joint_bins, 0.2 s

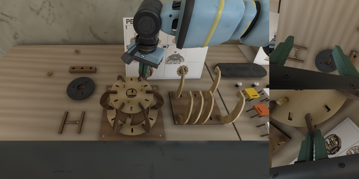R joints 122 18 -97 94 96 -84 -75, 490 -36 173, 0 0 -100, 49 87 0, 5. L joints 142 76 -99 119 -85 110 -46, 395 426 279, -2 21 -98, 100 5 -1, 76. Torso joints 419. Base. Head 0 57. Camera 178 0 533, 54 0 -84, 0 -100 0

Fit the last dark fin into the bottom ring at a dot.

128 127 128 128 128 128 129 0 128 128 128 128 128 128 128 176 128 128 128 128 128 128
